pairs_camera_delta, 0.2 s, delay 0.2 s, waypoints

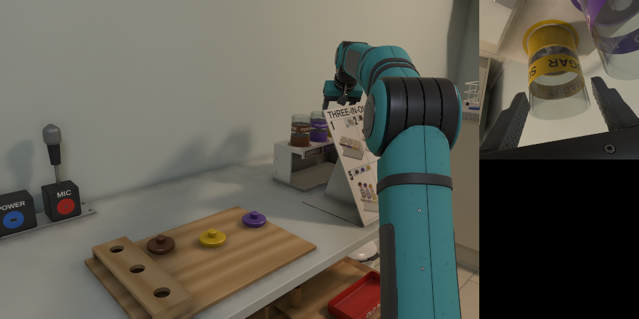R 319 -153 1234, 0 61 79, -100 -3 3, 69. Camera 1249, 2 -95 -31

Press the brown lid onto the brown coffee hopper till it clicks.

position x=-20 y=-42 z=-61 rotation rx=-0.4 ry=-0.1 rz=+0.3 grip=-27
